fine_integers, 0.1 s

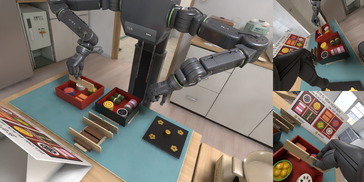R 457 -131 833, 7 7 -100, 100 -5 6, 0, tips 13 31 105, 14 44 106, 6 38 55, -9 35 50, -18 34 45. L 418 259 871, 0 0 -100, -43 90 0, 37, tips 13 -5 105, 12 -73 105, 5 -36 62, -8 -34 55, -18 -33 50. Base. Camera 927 381 1281, -75 -31 -59, -48 86 17
45733,-13074,83295,-22670,-21607,-1508,0,1300,3105,10452,1384,4370,10563,563,3752,5545,-860,3458,4990,-1839,3389,4531,41781,25916,87131,-6889,30636,14,3662,1294,-542,10477,1242,-7289,10542,530,-3640,6213,-804,-3363,5546,-1758,-3300,4955,0,0,0

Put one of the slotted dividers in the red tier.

45867,-13187,82096,-23070,-21014,-2601,46,1381,3691,10265,1475,3758,10360,562,3701,5614,-868,3471,4963,-1805,3392,4536,41761,25890,87149,-6888,30636,2,3656,1298,-551,10479,1244,-7306,10542,531,-3642,6223,-808,-3355,5544,-1739,-3303,4962,0,1,1
